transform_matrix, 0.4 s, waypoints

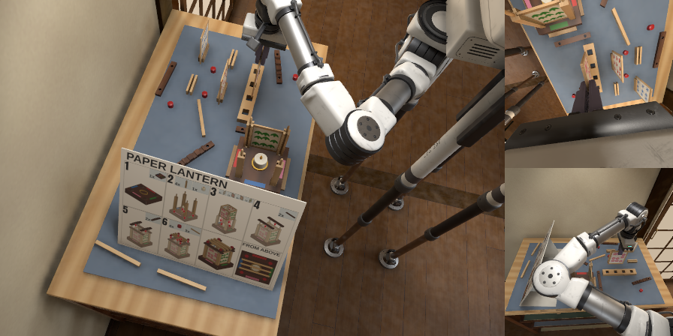R 628 41 1052, 3 -1 -100, 100 -1 3, 4. Base. Camera 575 753 1852, 1 -44 -90, -97 -21 10
matrix: 0.006 1.000 0.031 0.628 1.000 -0.006 -0.005 0.041 -0.005 0.031 -1.000 1.052; gripper: 0.004
base: 0.000 0.000 0.000

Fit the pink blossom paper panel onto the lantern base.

matrix: 0.006 1.000 0.007 0.557 1.000 -0.006 -0.002 0.162 -0.002 0.007 -1.000 1.113; gripper: 0.000
